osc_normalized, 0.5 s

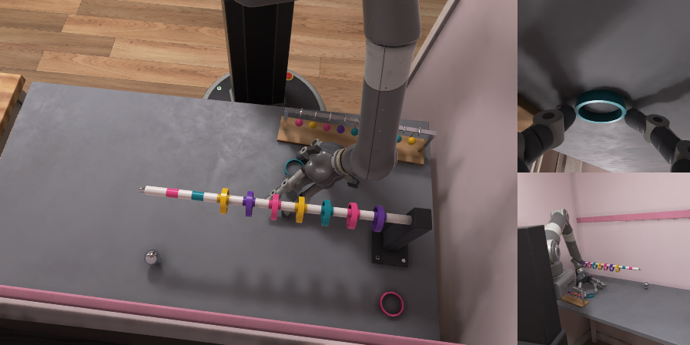R 502 -14 824, -36 -45 -82, 77 -63 1, 53, tips 0 -43 176, 30 123 159, 0 33 178, -30 124 157. Base. Camera 881 -191 1784, -37 7 -92, 20 98 0

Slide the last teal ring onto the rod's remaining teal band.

[-0.030, -0.126, 0.161, 0.022, -0.046, 0.013, 0.53, 0.000, 0.012, -0.006, 0.000, -0.055, 0.043, 0.000, -0.013, -0.006, 0.000, -0.082, 0.063, 0.000, 0.000, 0.000]
